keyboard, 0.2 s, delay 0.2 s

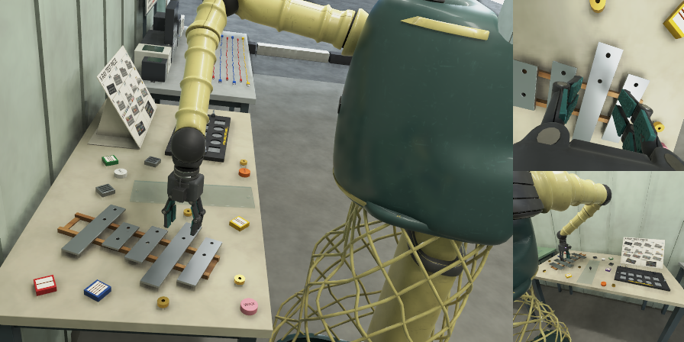R -97 750 1035, 0 100 0, 96 0 -29, 63. Base. Camera 835, 6 48 87, 99 -13 0

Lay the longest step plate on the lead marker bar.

> f8
